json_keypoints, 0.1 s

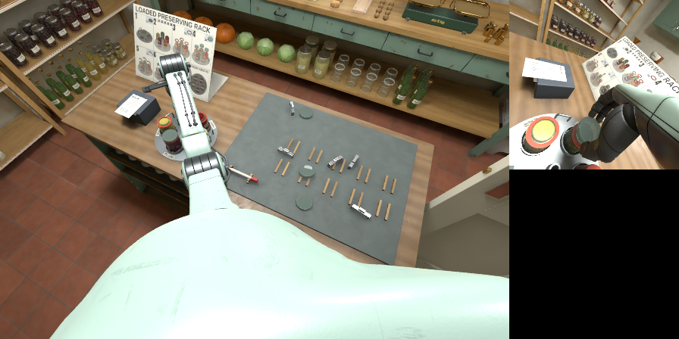R 848 68 119, -1 1 -100, 100 9 -1, 51, tips 19 17 149, 31 87 150, 8 87 150, -13 51 68. Head -17 60. Camera 94 -19 796, 48 -14 -87, -29 -96 0
{"arm": {"points": [849.5, 66.6, 238.7, 813.3, 65.0, 119.0, 883.6, 71.0, 118.5], "thumb": [19.2, 17.2, 148.8], "index": [30.8, 86.8, 150.3], "middle": [8.3, 86.8, 149.5], "ring": [-13.2, 50.8, 67.8]}, "head": [-0.289, 1.050]}

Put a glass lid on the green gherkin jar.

{"arm": {"points": [849.6, 66.6, 232.6, 820.6, 65.6, 112.8, 876.5, 70.4, 112.4], "thumb": [20.1, 29.9, 147.5], "index": [29.8, 78.6, 148.5], "middle": [8.2, 81.8, 148.3], "ring": [-13.2, 50.0, 68.3]}}
